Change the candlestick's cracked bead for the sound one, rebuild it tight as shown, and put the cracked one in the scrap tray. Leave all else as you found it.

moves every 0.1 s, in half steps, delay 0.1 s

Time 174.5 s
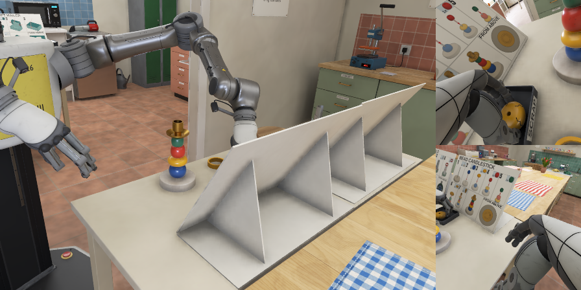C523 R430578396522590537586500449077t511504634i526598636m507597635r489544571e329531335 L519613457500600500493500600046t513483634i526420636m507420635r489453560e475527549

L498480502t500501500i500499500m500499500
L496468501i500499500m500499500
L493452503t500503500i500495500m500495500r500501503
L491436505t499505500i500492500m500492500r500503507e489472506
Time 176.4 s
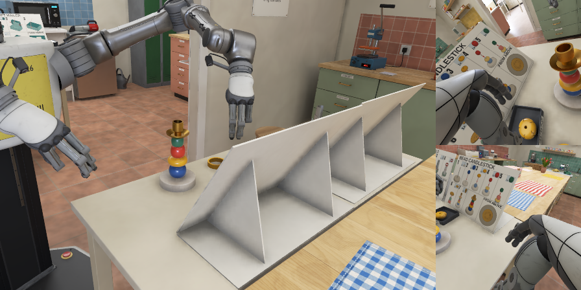C523 R430578396522590537586500449077t511504634i526598636m507597635r489544571e329531335 L514581460500600500493500600063t512489634i525410635m507410635r489456571e467513558

done
